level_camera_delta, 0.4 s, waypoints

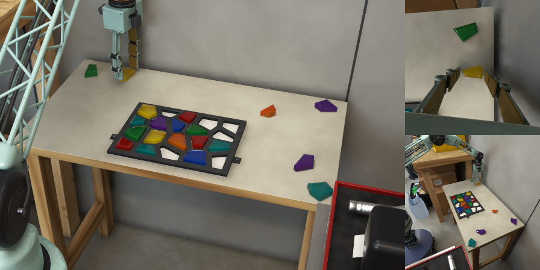R -243 1042 1774, -1 100 0, 46 0 89, 81. Camera 1935, 1 60 80, 100 -2 0

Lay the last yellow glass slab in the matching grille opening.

R500508500500500500500
